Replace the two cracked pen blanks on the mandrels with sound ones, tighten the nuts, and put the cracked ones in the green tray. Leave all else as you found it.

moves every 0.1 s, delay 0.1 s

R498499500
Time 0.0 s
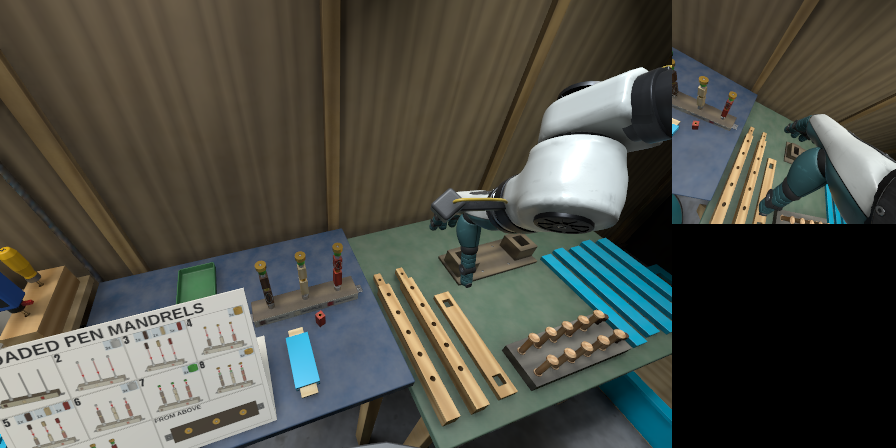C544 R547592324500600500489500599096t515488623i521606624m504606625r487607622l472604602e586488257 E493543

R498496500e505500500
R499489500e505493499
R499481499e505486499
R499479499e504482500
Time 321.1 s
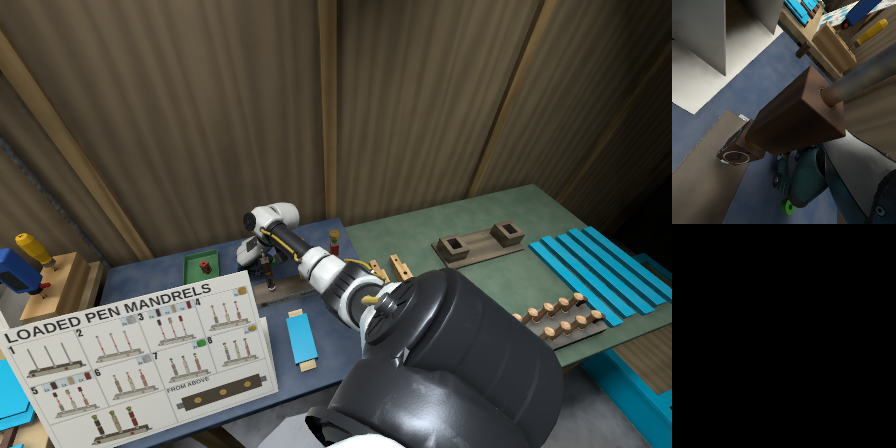C545 R447682378506599512403508479002t518534606i519557608m507545565r490542557l478541552e511618316 E442545

R508497511503502497500
hold
R500498499501500500500
hold
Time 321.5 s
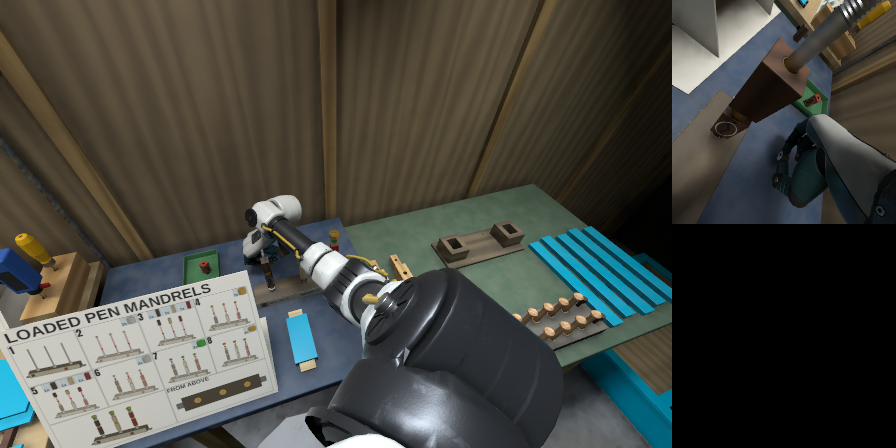C545 R449681383509598515402512482002t518534606i519557608m507545565r490542557l478541552e511618316 E442545

hold
R499486499500503500500
R498473499500507501500
R497458500499512502500
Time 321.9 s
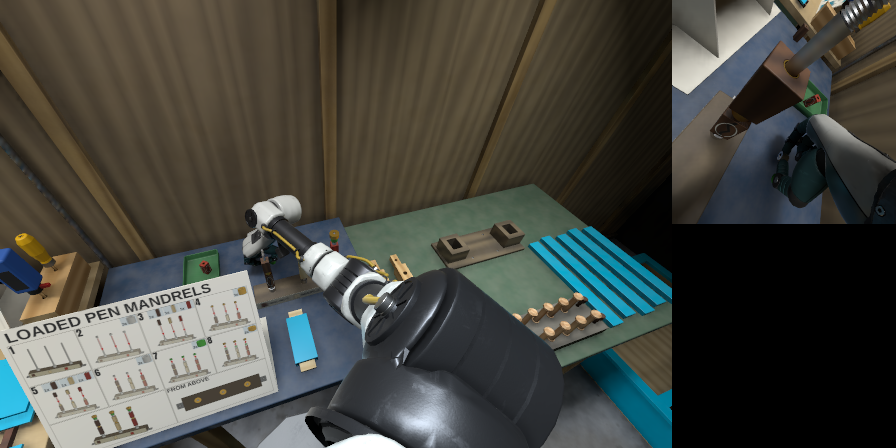C545 R449680383510598515402512483002t518534606i519557608m507545565r490542557l478541552e511618316 E442545

R497451499499515502500
R497445501499516502500
R497445500499516501500
R496444500499516502500
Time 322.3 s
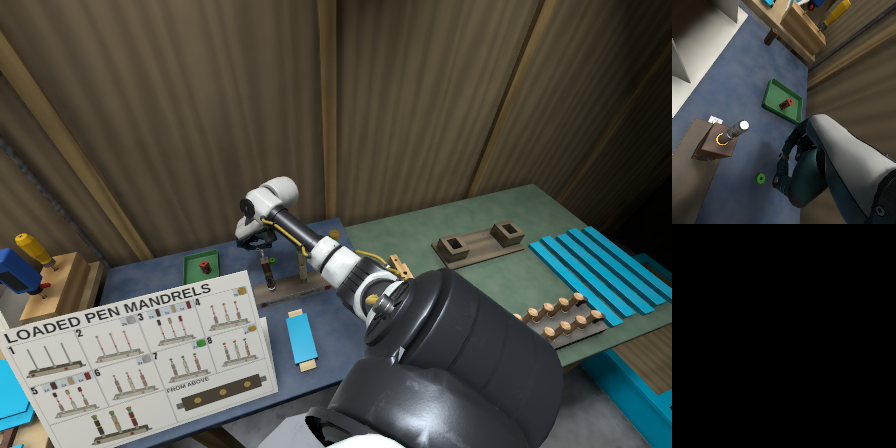C545 R448662383510599513400509502002t518534606i519557608m507545565r490542557l478541552e517618318 E442545

R495444500499516502500
R497446499498517502500
R498446497498518502500
R502454493499518501500
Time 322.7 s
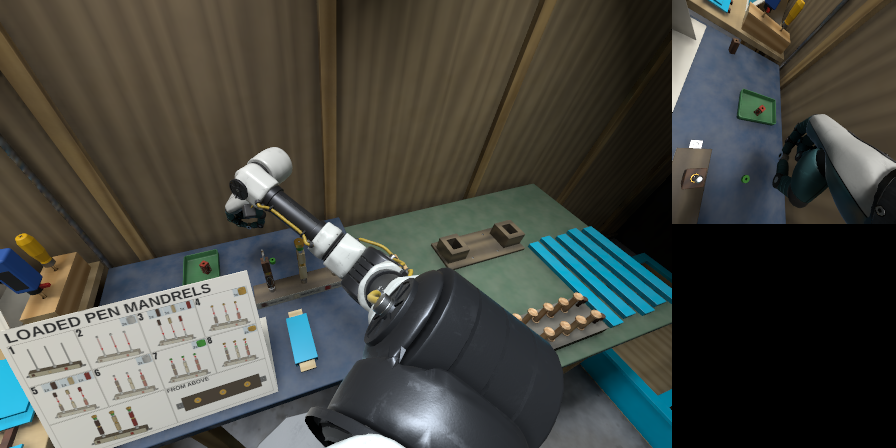C545 R446638383509599509404507527002t518534606i519557608m507545565r490542557l478541552e519613322 E442545

R505461488499519502500
R510472483499520502500
R514480480499520501500
R516489476500520501500
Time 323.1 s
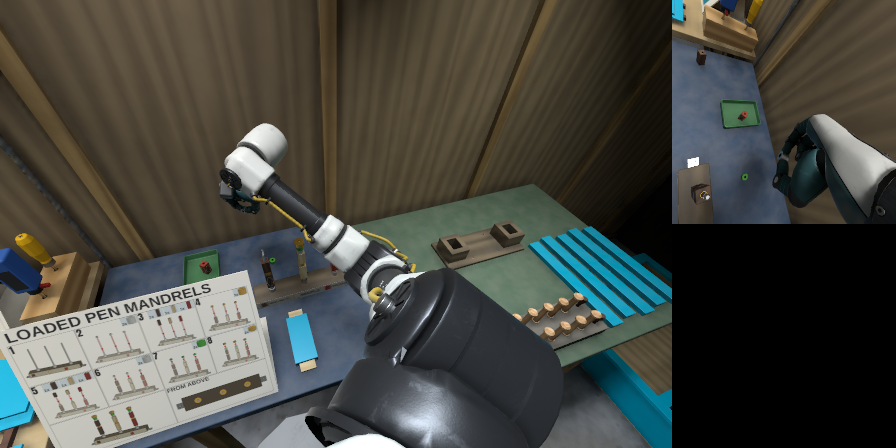C545 R448626379508599506412505548002t518534606i519557608m507545565r490542557l478541552e521613322 E442545

R518496473500520501500
R520502470500520501500
R522505469500520501500
R523508468499519501500
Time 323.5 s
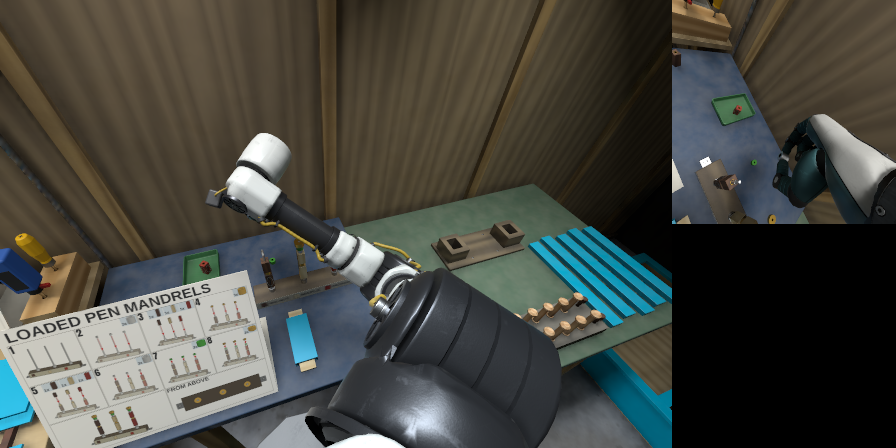C545 R455623370508600504429503570002t518534606i519557608m507545565r490542557l478541552e528617318 E442545

R523509469499519500500
R523509469500520500500
R523510469500520500500
R525513470500520500500
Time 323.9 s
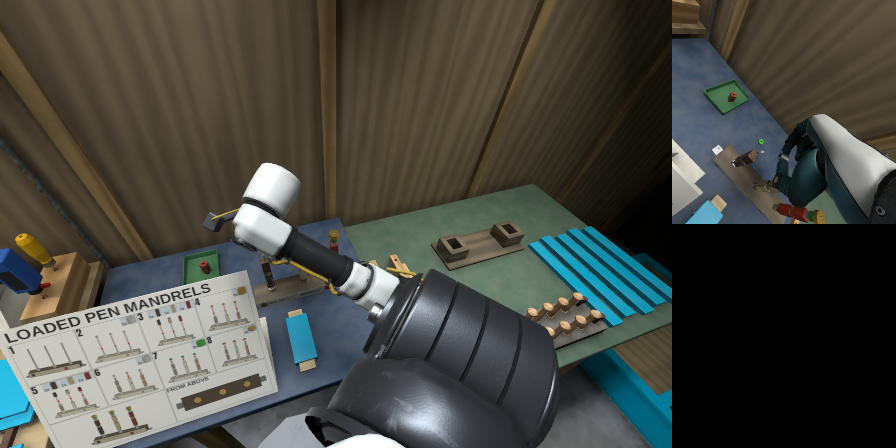C545 R464627358507600502450502587002t518534606i519557608m507545565r490542557l478541552e534623309 E442545

R527516473500520500500
R529520477500520500500
R531524481500520500500
R533530486500519500500
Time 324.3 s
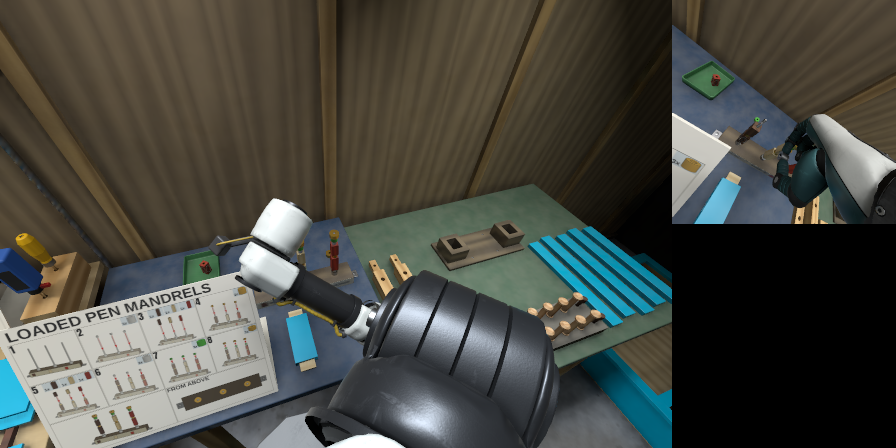C545 R475633347505600500476501597002t518534606i519557608m507545565r490542557l478541552e537630294 E442545

R535534491500519500500
R535537497500517500500
R535538501500516500500
R535539503500515500500
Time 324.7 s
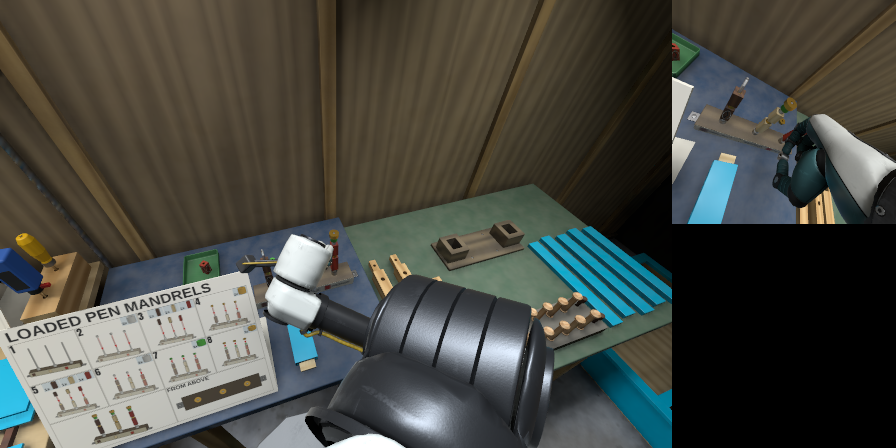C545 R491648344505600499504501600002t518534606i519557608m507545565r490542557l478541552e558626286 E442545

R534538503501515500500
R534538503501515500500
R532538503501514500500
R528538503500512500500
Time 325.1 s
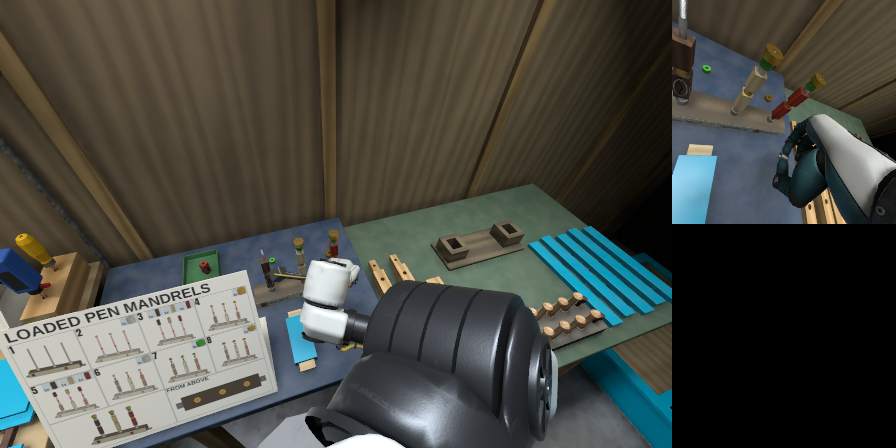C545 R503662344504600499522500597002t518534606i519557608m507545565r490542557l478541552e567620285 E442545

R523538502500510500500
R516537501500508500500
R510534501501505500500
R504529500
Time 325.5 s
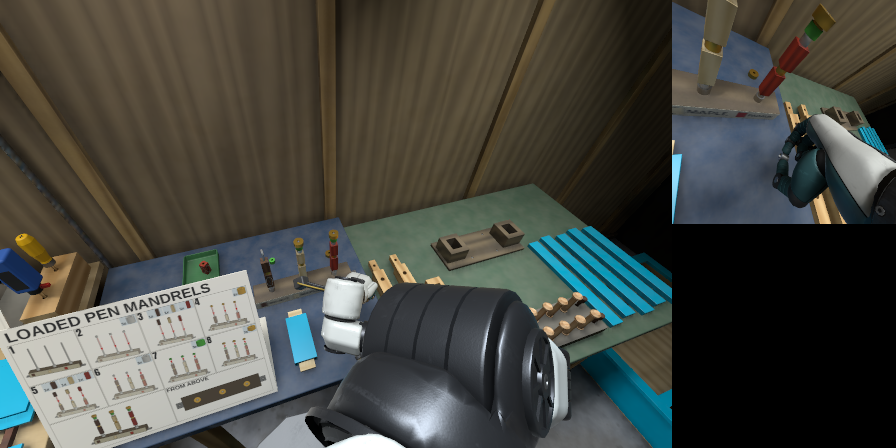C545 R513678346504600498536500593002t518534606i519557608m507545565r490542557l478541552e570619281 E442545

R502525500500501500500
R500519500
R499513500
R498506500
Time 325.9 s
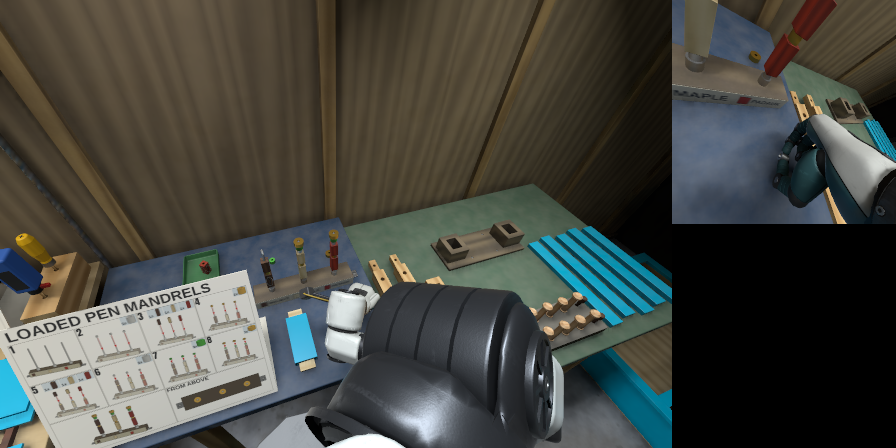C545 R515689346503600498538500592002t518534606i519557608m507545565r490542557l478541552e567622276 E442545

hold
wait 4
R498499500
hold
hold
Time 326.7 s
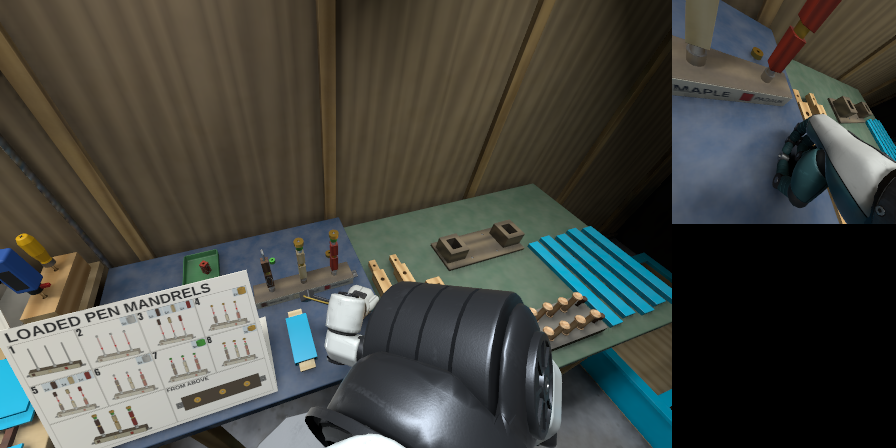C545 R515691346503600498538500592002t518534606i519557608m507545565r490542557l478541552e566623275 E442545

R499499500
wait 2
Rt500501500i500498499
Rt500501500i500500501
Rt500498500i500502500
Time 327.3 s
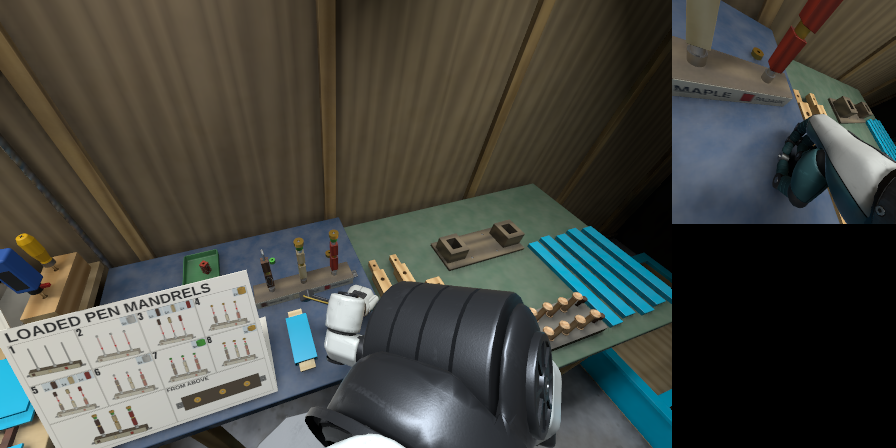C545 R514691346503600498538500592002t518534606i519557608m507545565r490542557l478541552e565623276 E442545

Rt500496500i500504500
Rt500492501i499509499m500499502r500500502l500500502
Rt500495500m500499505l500498504
Rt500499500m500500506r501497504l500499503
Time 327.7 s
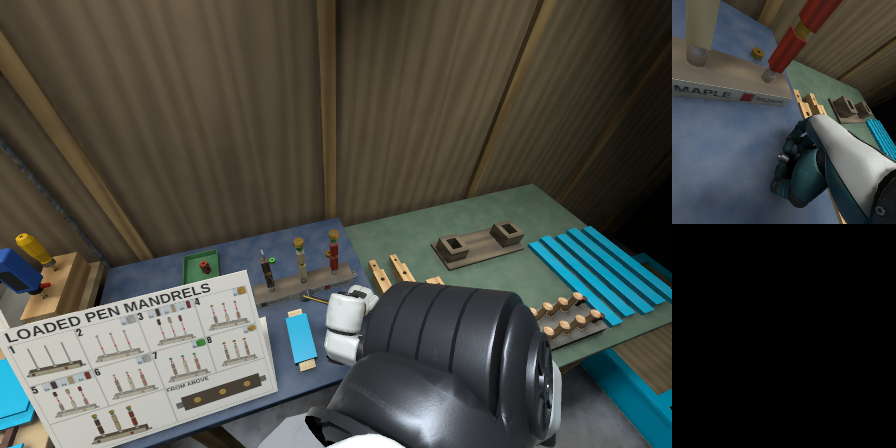C545 R515691346503600498538500592011t518528607i518564608m507544566r490542558l478541553e565623276 E442545

Ri500501500m500500506r500498504l501498503
R498498500499500498500i500499500m500500504r500498504l501499503
R497498500498500493500m500500503r500500502
R497498501496500489500r500500502l500500502
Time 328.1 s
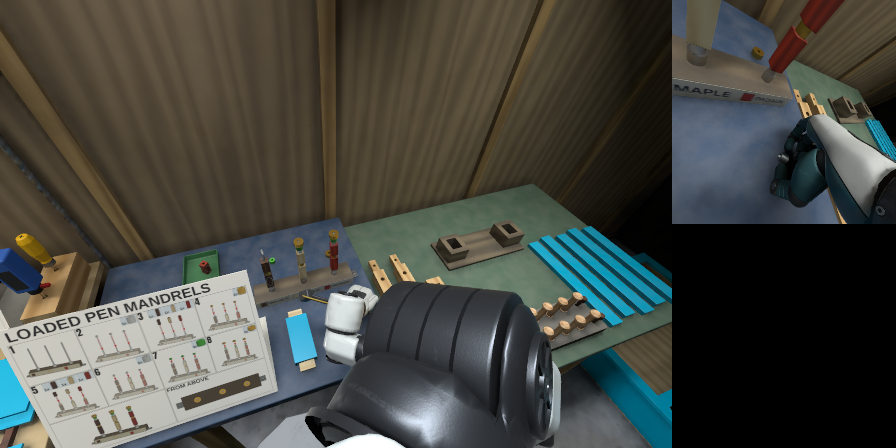C545 R514690346507600497538500592012t518528606i518566608m507544573r490540563l479539558e563624276 E442545

R497498501494500485500r500500502
R498498500494500484500r500500502
R498498500494500483500
R498499499493500484500
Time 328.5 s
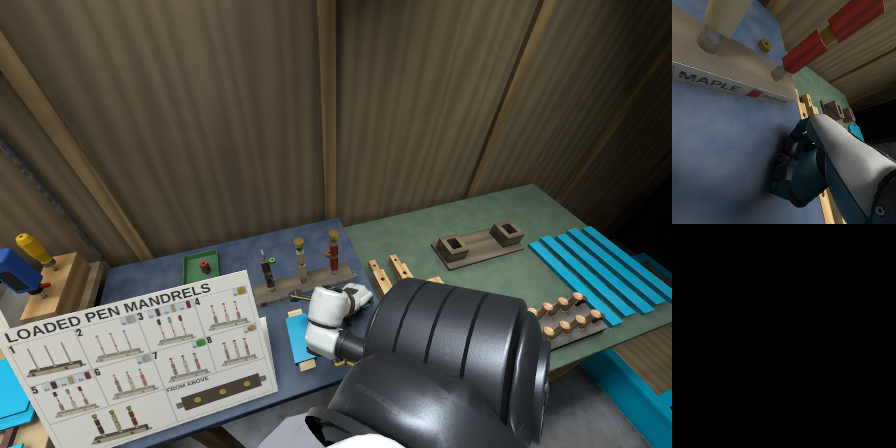C545 R515690346524597490538500592011t518528606i518566608m507544574r490540565l478539559e556629276 E442545

R498499500494500485500
R498499500495500487500
R499499500496500489500
R499499499497500493500
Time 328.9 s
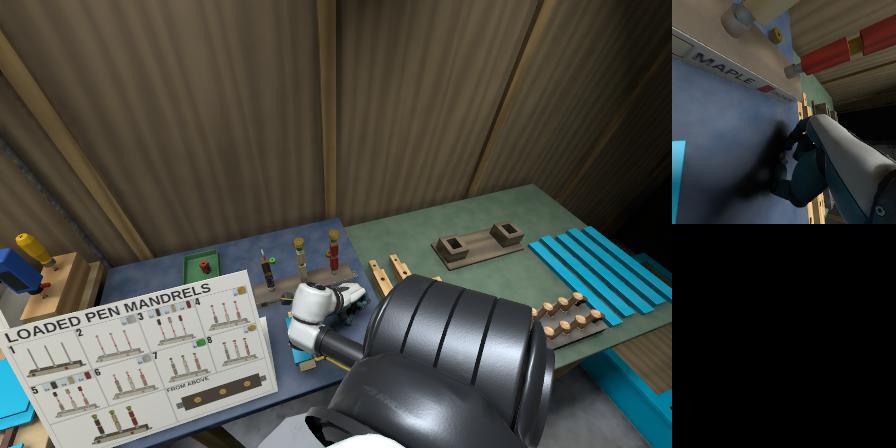C545 R515690346542589482538500592011t518528606i518566608m507544574r490540566l478539559e545633277 E442545

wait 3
R499500500
hold
hold
Ri499500501
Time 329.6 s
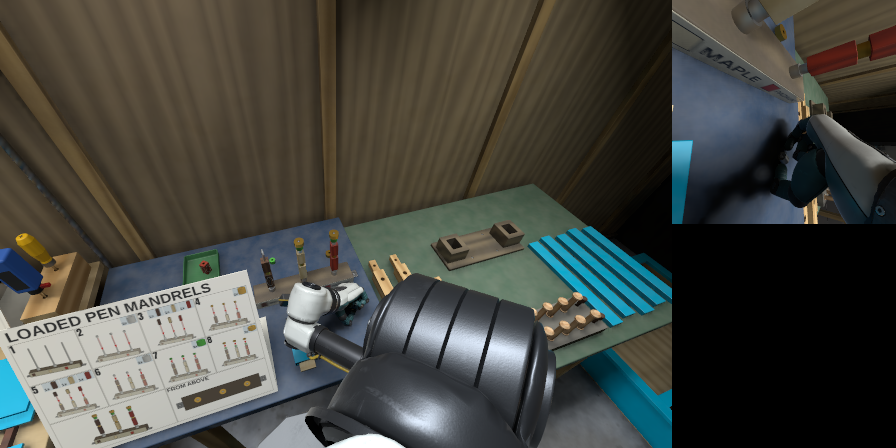C545 R515690346546587481538500592011t517528606i517565608m507544574r490540566l478539559e542634278 E442545

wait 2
Rt500505500i500495500
hold
Ri501495500
Rt500502500i500495500
hold
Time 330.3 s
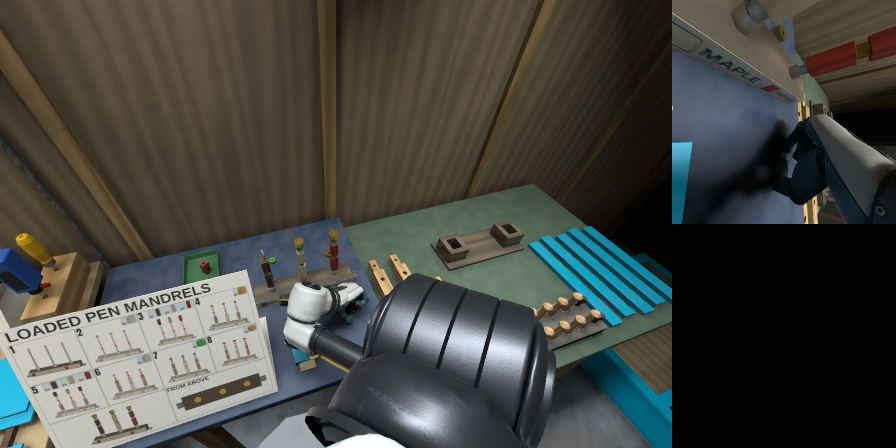C545 R515690346546587481538500592005t517533606i518561607m507544574r490540566l478539559e542634278 E442545

Rt500502500i500495500
Rt500499499i500499499
Rt501502498i501498498m500500498r500501498l501500498
Rm500500497r500500497
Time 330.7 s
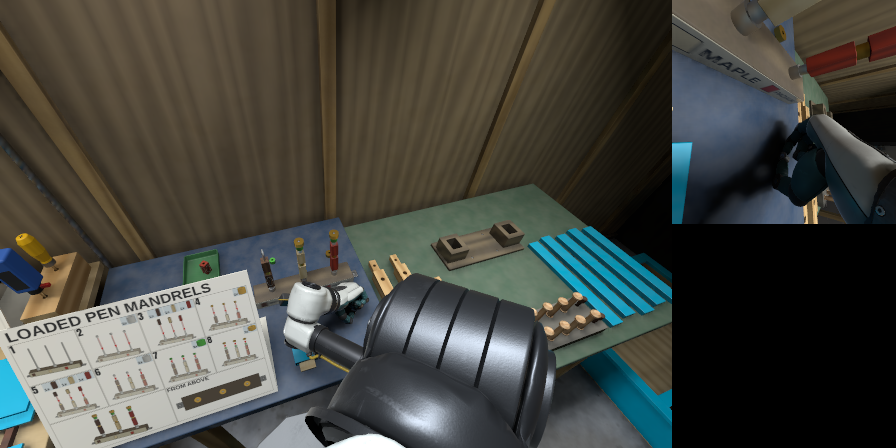C545 R515690346546587481538500592003t517533607i518558608m507544574r490540566l478539559e542634278 E442545

Ri500498500m500500497r500500497l501500497
Rm500500497r500500497
Ri500497500m500500497r500500497l500500498
Rt500502499m500500497l500501498
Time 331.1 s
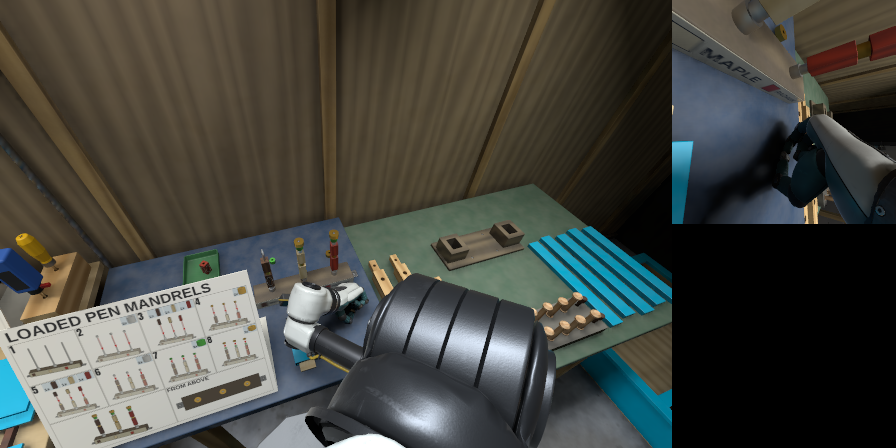C545 R515690346546587481538500592002t518534605i518558607m507544570r490540562l479539556e542634278 E442545

Rt500503499i501496499m500500497r500501498l500501498
R500495499501500503500m500500497r500501498l500501498
R500491499503500507500m500500497
R500490500505500512500t500502499i500497499r499501499l500501499
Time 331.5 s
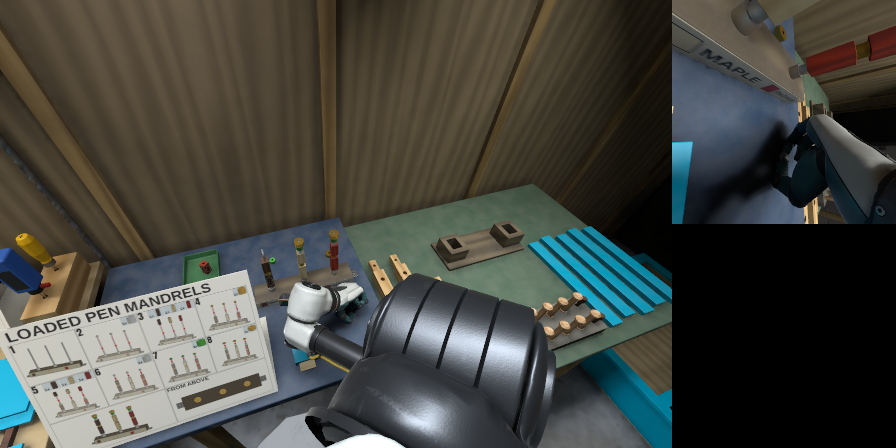C545 R515690346545587481538500592002t518534606i519557608m507544566r490541559l479540554e542634278 E442545

R500491500507500516500t500501500i500498499m499500500
R500493499507500518500m500500502r500501501l500500501
R500495499508500518500
R500496499507500518500t500502499i501497499m500500502
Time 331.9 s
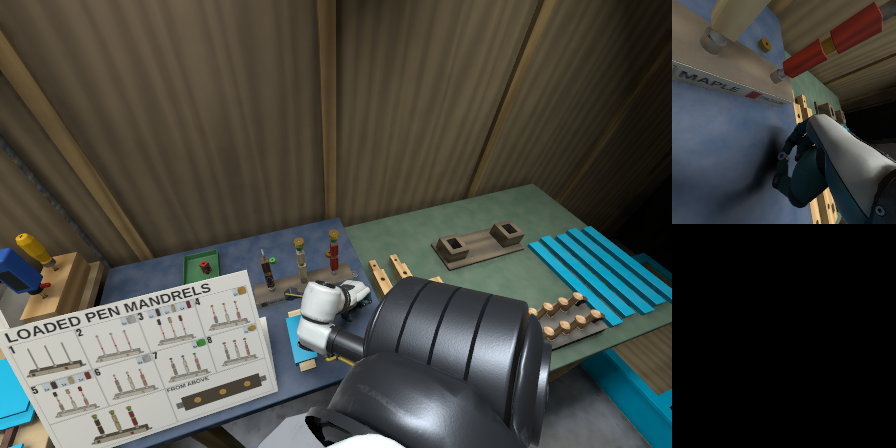C545 R515687346526596489538500592002t518534606i519557608m506544565r490541559l478541553e554629277 E442545

R500497499507500518500r500500501l501499501
R500497499507500518500
R500498500508500518500t500503499i500498499m500500501
R500498500508500518500
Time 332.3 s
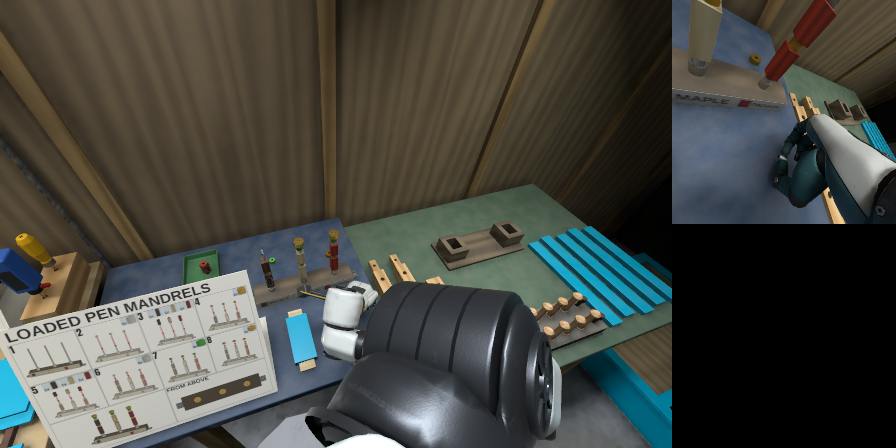C545 R514686346502600499538500592001t518534606i519557608m506544567r490542560l479540554e568622277 E442545

R500499499508500519500
R500500499507500519500
R500500500507500518500
R500500500507500518500
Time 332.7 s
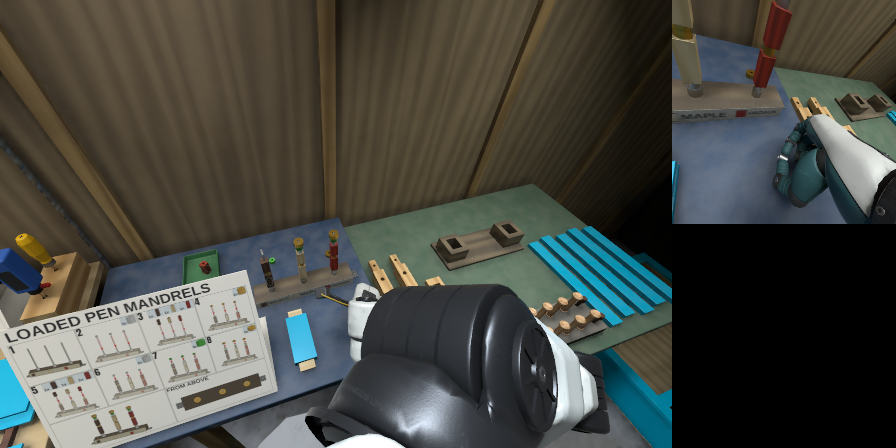C545 R513686347474596511538500592001t518534606i519557608m506544568r490542560l479540555e579611277 E442545

R499500499507500517500
R499500498504500511500
R499500499502500505500
R499499500
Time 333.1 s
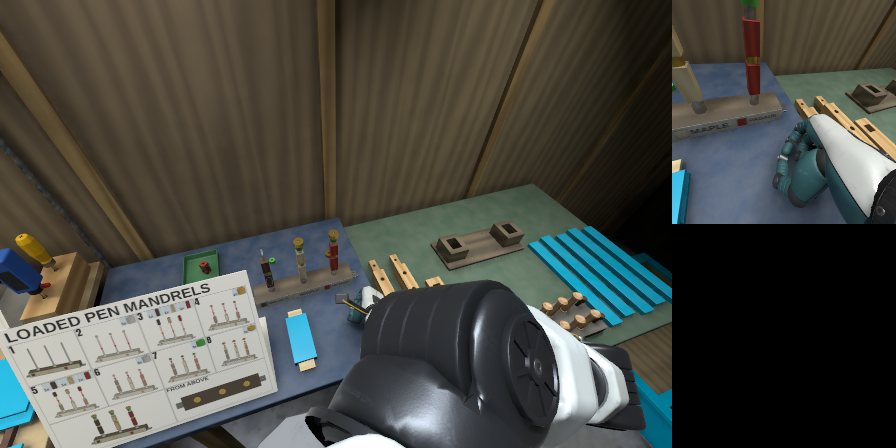C545 R513686347457589518538500592001t518534606i519557608m506544568r490542560l479540555e582608276 E442545

hold
hold
R498498497498506497500
R497498495496512494500
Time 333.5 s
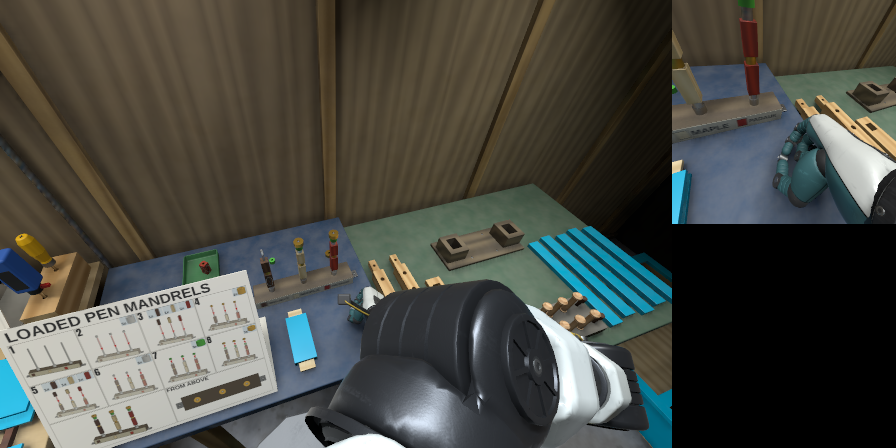C545 R513686347456588518538500592001t518534606i519557608m506544568r490542560l479540555e583608276 E442545

R495498492495515493500
R495498492495515493500
R496498492494516493500
R497498493494515492500
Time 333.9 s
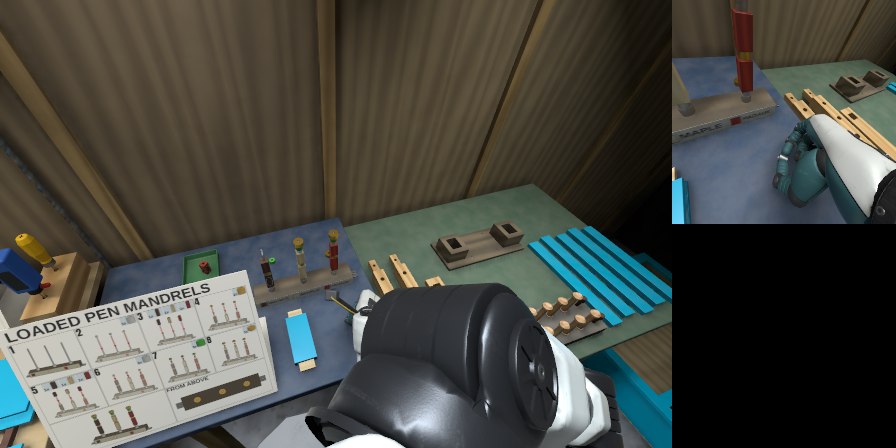C545 R512686345467592520554502584001t518534606i519557608m506544568r490542560l479540555e576615270 E442545

R496499493494515492500
R496500493494515492500
R496502494495515493500
R497505494495513494500
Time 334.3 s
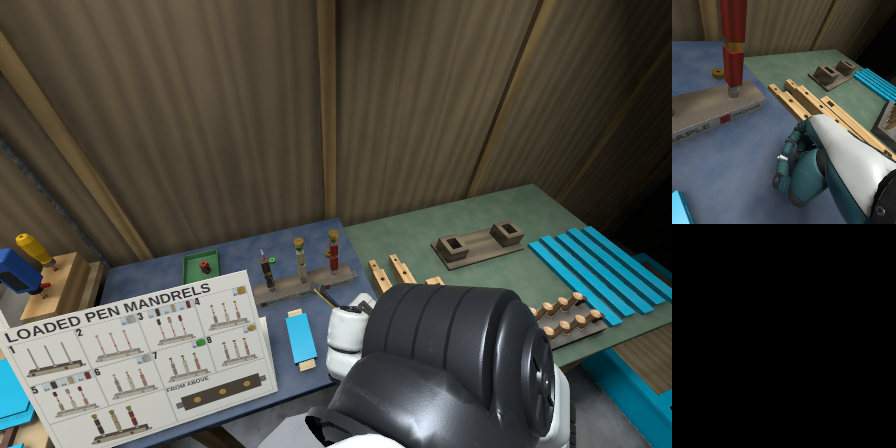C545 R512686342480596518571502571001t518534606i519557608m506544568r490542560l479540555e566624267 E442545

R497508496497509496500
R498509498
R499505499500501499500
hold
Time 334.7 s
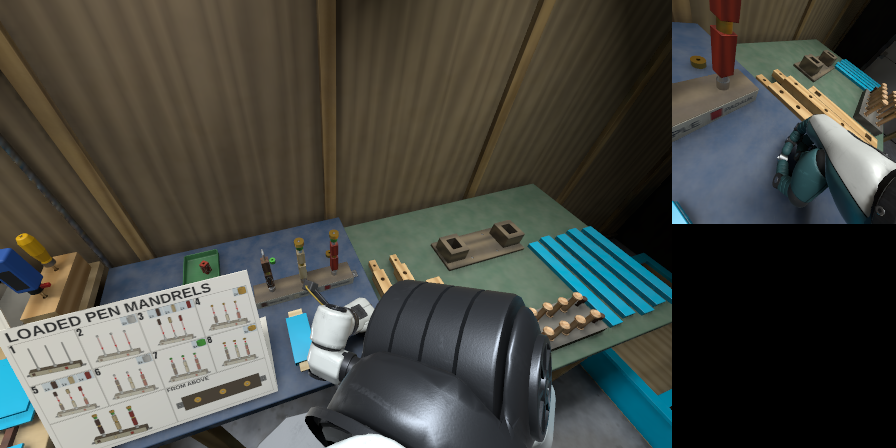C545 R512690340488598515579500561001t518534606i519557608m506544568r490542560l479540555e558629266 E442545

hold
Rt500501500i500498499
Rt500501500i500499500
Rt500498500i500502500
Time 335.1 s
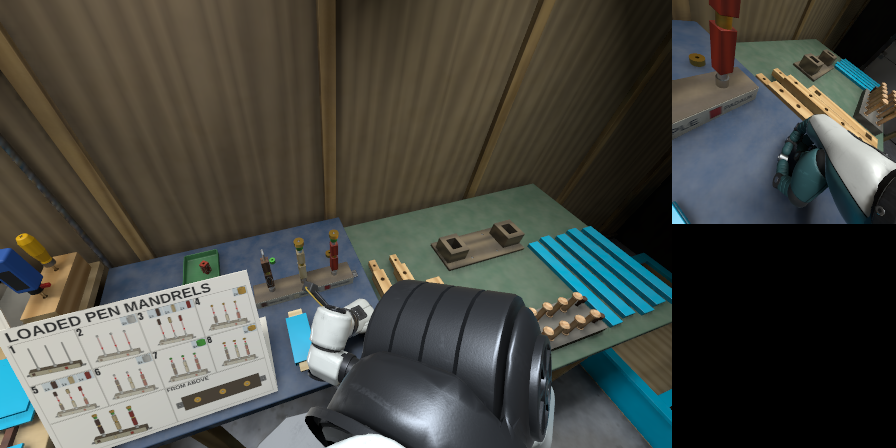C545 R512690340488598515579500561001t518535606i519557608m506544568r490542560l479540555e557629266 E442545

Rt500495500i500505500
Rt500491502i499510500m500500502r500500501l500500501
Rt500494500i499508500m500500504r500499503l500500502
Rt500498500i499504500m500500504r500498503l500500503
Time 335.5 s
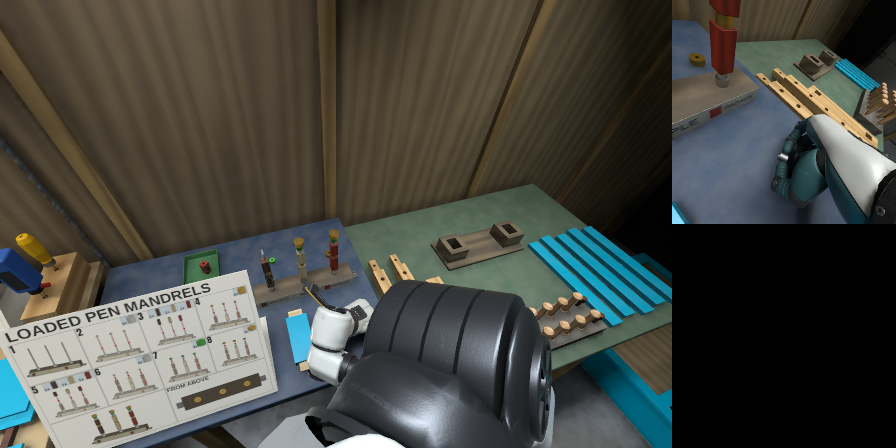C545 R512690340488598515579500561009t518530607i518562608m506544569r490542561l479540555e557629266 E442545

Rm500500503r500499503
R499495500m500500502l500500502
R499488500r500500502
R499481500m500500501l500500501
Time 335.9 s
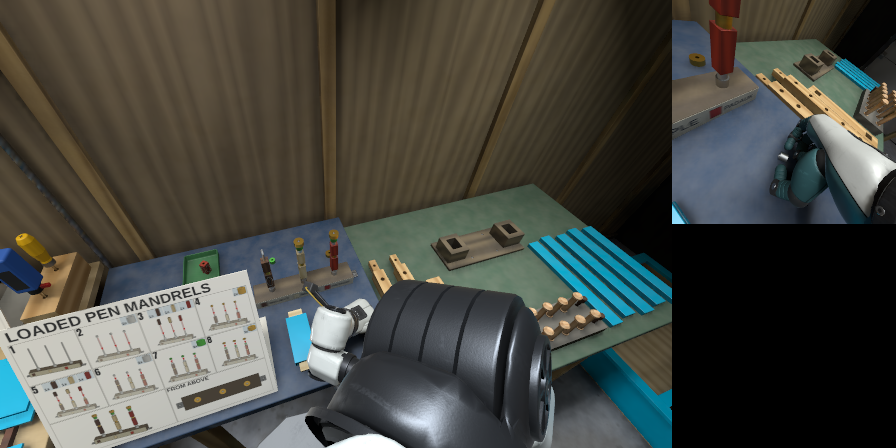C545 R512689340488598515579500561013t518527607i517566608m506544573r490540564l479540558e558629266 E442545

R498476499499499499500
R497474499498495498500l500499501
R496475499496489495500
R495480498494485494500
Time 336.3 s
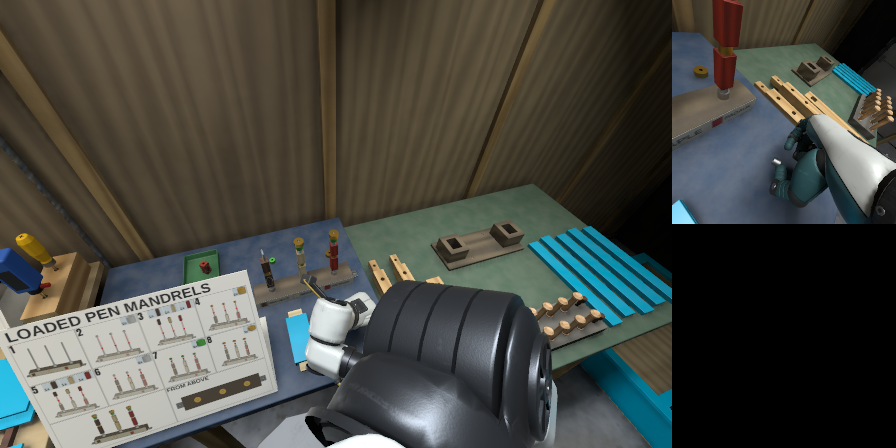C545 R512681340489598514578500563013t518527607i517566608m506544574r490540566l478539559e560627268 E442545

R494485497494483493500
R493489498494482494500
R493492498494482494500
R492491499494481494500
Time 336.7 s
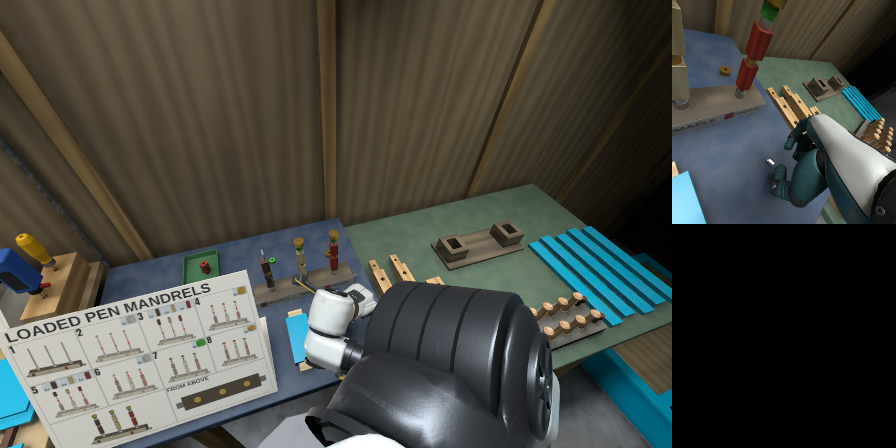C545 R510675339495600504562500578013t518527607i517566608m506544574r490540566l478539560e563626271 E442545

R491491499494481495500
R489491500494481496500
R489491500494482497500
R487491500494482497500
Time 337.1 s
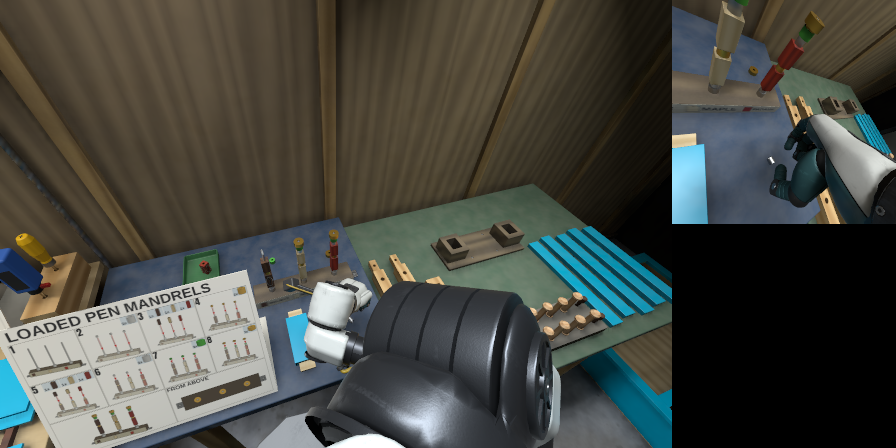C545 R507672338502600495540504592013t518527607i517566608m506544574r490540566l478539560e564624274 E442545

R485490501494481498500
R483490501494481499500
R482490502494481500500
R481490501494482501500
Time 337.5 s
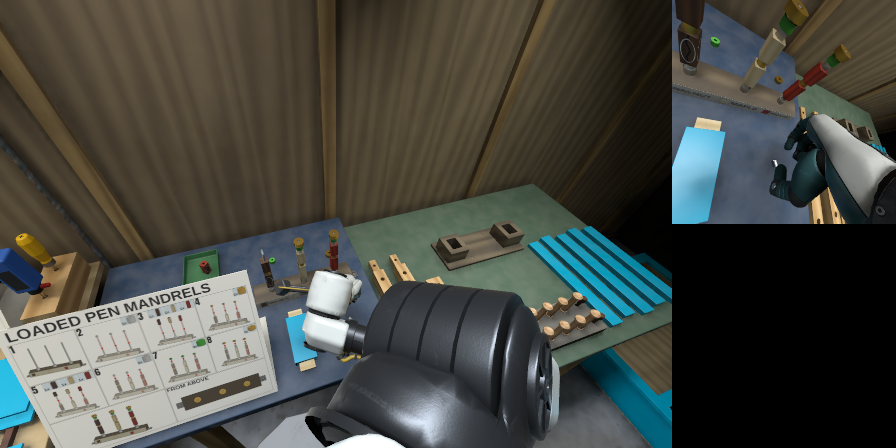C545 R502669339507599488515511598013t518527607i517566608m506544574r490540566l478539560e566622280 E442545

R479490500494482502500
R479490499493481502500
R478491499493481502500
R478491499493482503500
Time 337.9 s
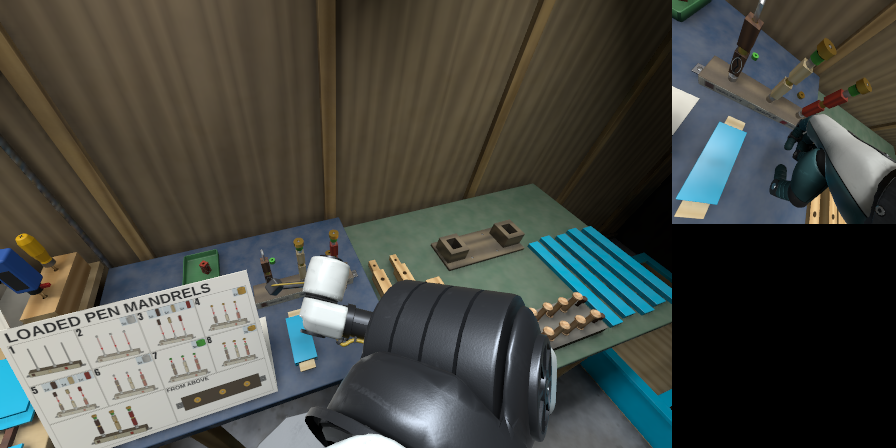C545 R495665339509598482490519598013t518527607i517566608m506544574r490540566l478539560e566619289 E442545

R479491498493482503500
R479491497492482503500
R480492496492482503500
R481493495493482503500
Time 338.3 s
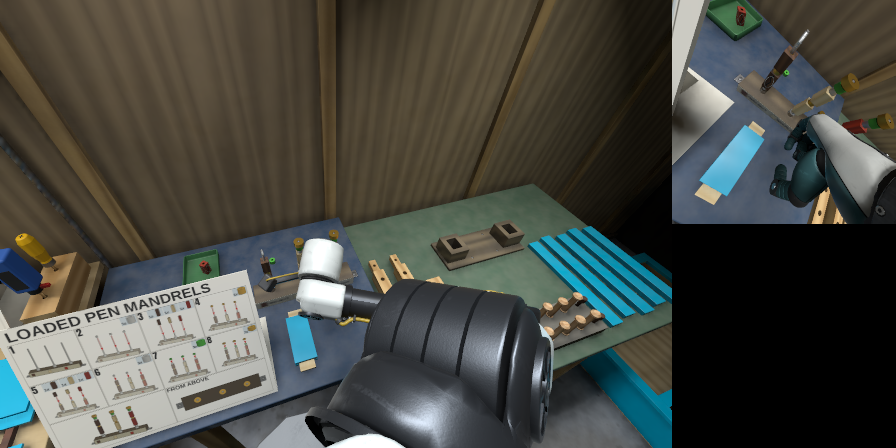C545 R487662338512596473462529588013t518527607i517566608m506544574r490540566l478539560e566614301 E442545

R483494495493481503500
R485495495493482503500
R487496496494482503500
R489497496494481503500
